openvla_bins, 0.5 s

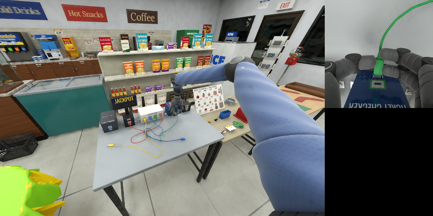R 133 62 1055, 0 86 51, -92 20 -34, 7, tips 0 -16 158, 15 10 160, -15 16 160. Base. Head -14 33. Camera 686, 0 -83 -55

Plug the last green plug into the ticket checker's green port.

127 127 130 129 126 127 0 128 128 128 128 128 128 128 128 128 128 128 128 128 128
